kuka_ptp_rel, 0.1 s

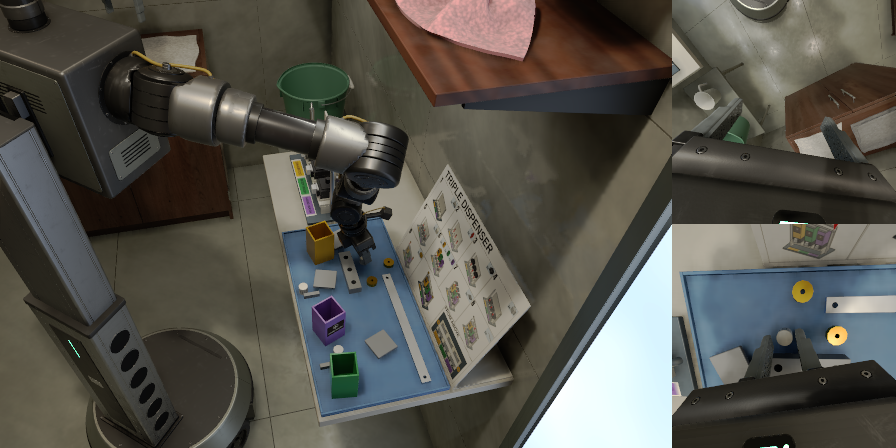R joints 66 71 -123 102 -27 -31 -32, 353 -534 884, 21 -16 -97, -60 -80 0, 32. L joints 125 36 -126 98 -72 25 147, 540 330 1261, 0 0 -100, 0 100 0, 110. Torso joints 937. Camera -493 -888 1941, 62 32 -72, 47 -88 1

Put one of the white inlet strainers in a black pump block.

R: PTP_REL {A1 -0.50, A2 -0.47, A3 -0.02, A4 -0.64, A5 0.53, A6 0.14, A7 -0.05}
L: PTP_REL {A1 -0.02, A2 -0.01, A3 -0.01, A4 -0.05, A5 0.01, A6 0.01, A7 -0.04}
